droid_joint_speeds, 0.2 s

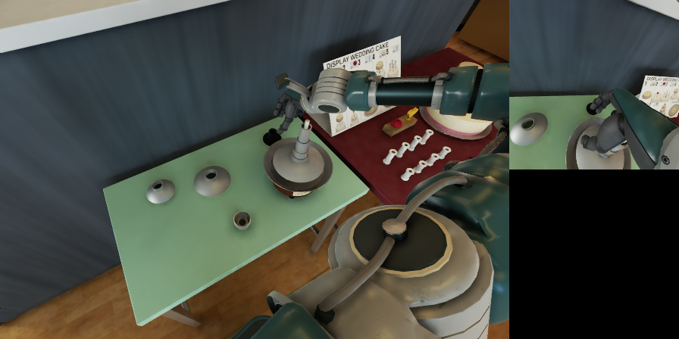R joints 57 100 -79 115 50 -36 87, 454 -450 297, 24 27 -93, 76 -65 0, 54, tips 15 13 125, 24 82 125, 6 82 125, -10 40 66, -21 39 59. Torso joints 811. Base. Head -41 54. Camera 107 -55 782, 44 -38 -81, -65 -76 0

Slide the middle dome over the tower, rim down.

[-0.04, -0.64, -0.06, -0.07, -0.67, -0.38, 0.68, 0.39, 0.000, 0.000, 0.000, 0.000, 0.000, 0.000, 0.000, 0.006, 0.000, 0.000, 0.000, 0.000, 0.000, 0.000, 0.000, 0.000, 0.000, 0.000, 0.00, 0.00, 0.00]
